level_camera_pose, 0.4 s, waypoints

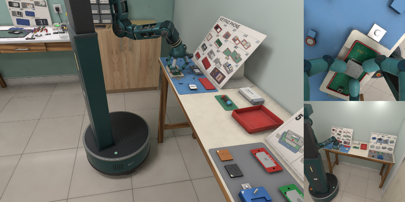R 145 467 936, -1 100 0, -98 -1 -18, 31, tips 0 -23 136, 20 12 137, -21 12 137. Base. Camera 482, 1 59 81, 100 -2 0
R536617484499600500402499482031t500500500i500500500m500500500 B500500500

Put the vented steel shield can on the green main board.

R536617483499600500402499482016t500501500i495497497m506496496
